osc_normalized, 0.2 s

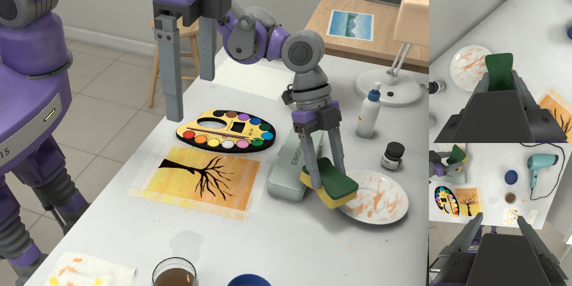R 523 -136 1130, 0 0 -100, 0 -100 0, 80. L 686 104 832, 39 -30 -87, -60 -80 0, 48. Camera 712 -529 1416, -29 71 -65, 92 38 1

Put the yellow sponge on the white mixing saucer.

[0.000, 0.000, 0.000, 0.000, 0.000, 0.000, -1.00, 0.195, 0.191, -0.013, 0.001, -0.006, 0.190, -0.17]
